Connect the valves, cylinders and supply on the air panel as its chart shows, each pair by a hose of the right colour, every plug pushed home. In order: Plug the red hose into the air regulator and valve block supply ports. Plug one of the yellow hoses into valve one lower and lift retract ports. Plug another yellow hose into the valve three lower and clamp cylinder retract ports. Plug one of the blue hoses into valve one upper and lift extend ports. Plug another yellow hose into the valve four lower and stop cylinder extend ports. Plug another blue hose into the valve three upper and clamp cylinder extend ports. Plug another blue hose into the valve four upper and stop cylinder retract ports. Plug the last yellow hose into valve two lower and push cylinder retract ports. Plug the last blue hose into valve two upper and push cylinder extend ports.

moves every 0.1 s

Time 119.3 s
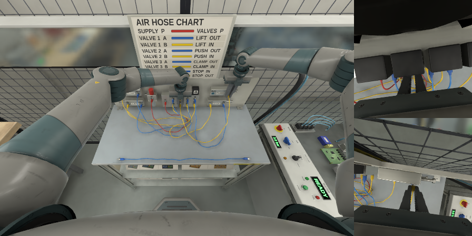C553 R578645400500599511600500501011e619550322 L504669399501599512600499501011e441574338 E500553

R498498496499500500515 L498498496499500500515
R498498496499500500510 L498498496499500500510
hold
hold
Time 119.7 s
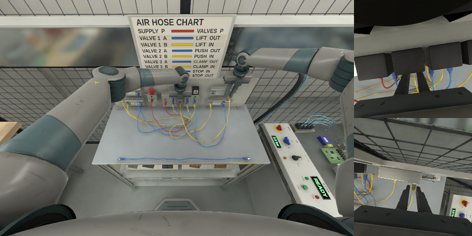C553 R577645400500599511600500501021e619551322 L504669399501599511600499500021e441574338 E500553

R500498499 L500498499
R500492496 L499492495500499500500
R500485489500502500500 L498482490500498500500
R500478478501507500500 L495468481501494500500
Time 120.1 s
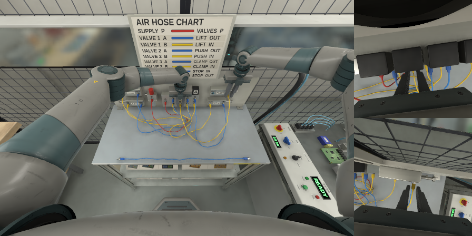C553 R578644399500599510600500500021e620549321 L504667398501599511600499501021e440572338 E500553

R500477467501512500500e518484486 L491458473500490500500
R501481458500517499500e520484483 L488449467500484500500e469465503
R503487454500520499500e521487482 L484447463500480500500e468462502
R504494453500522500500e520492482 L480449461500478500500
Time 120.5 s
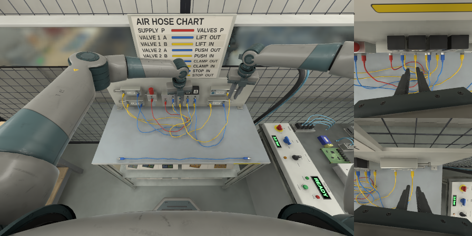C553 R578637389502599511599500486021e628543316 L502653390500599512599498514021e429560340 E500553

R505500454500522500503 L475457459499477501503
R505506454500522500500 L468471457499476501500
R506512455500523500500 L462486455499476501500
R506516455500523500500 L456501453499476500500
